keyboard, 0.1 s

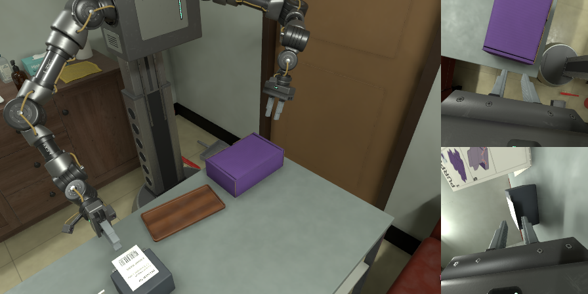R -326 742 548, 65 21 -73, -14 98 16, 30. L 167 665 1053, -24 93 -29, -69 4 72, 30. Base. Camera 1609, -3 61 79, 100 5 0

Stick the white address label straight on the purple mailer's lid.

R> d6 s7
